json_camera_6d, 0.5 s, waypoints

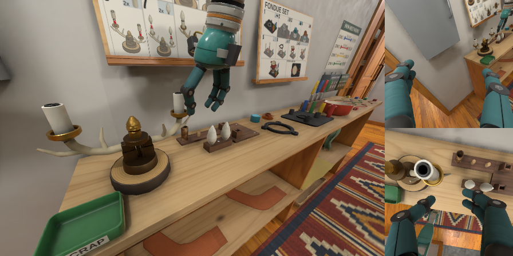R 24 -53 307, -17 79 59, 74 -29 61, 51, tips 0 -35 145, 12 33 147, -12 34 146. L -416 30 -268, -6 -22 97, 91 38 14, 126, tips 0 75 145, 12 -74 147, -12 -74 147. Base. Head -29 25. Camera 1070, 0 -91 -42
{"right": {"position": [0.024, -0.053, 0.307], "rotation": [-0.649, -0.540, 0.536, 0.740, -0.287, 0.608], "gripper": 0.051, "thumb": [0.000, -0.035, 0.145], "index": [0.012, 0.033, 0.147], "middle": [-0.012, 0.034, 0.146]}, "left": {"position": [-0.416, 0.030, -0.268], "rotation": [0.404, -0.896, -0.182, 0.913, 0.383, 0.142], "gripper": 0.126, "thumb": [0.000, 0.075, 0.145], "index": [0.012, -0.074, 0.147], "middle": [-0.012, -0.074, 0.147]}, "base": [0.000, 0.000, 0.000], "head": [-0.513, 0.431]}

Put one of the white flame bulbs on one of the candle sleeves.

{"right": {"position": [0.061, -0.030, 0.384], "rotation": [-0.969, -0.132, 0.211, 0.247, -0.408, 0.879], "gripper": 0.051, "thumb": [0.000, -0.035, 0.145], "index": [0.012, 0.033, 0.147], "middle": [-0.012, 0.034, 0.146]}, "left": {"position": [-0.416, 0.029, -0.269], "rotation": [0.405, -0.896, -0.182, 0.913, 0.383, 0.142], "gripper": 0.126, "thumb": [0.000, 0.075, 0.145], "index": [0.012, -0.074, 0.147], "middle": [-0.012, -0.074, 0.147]}, "base": [0.000, 0.000, 0.000], "head": [-0.513, 0.431]}
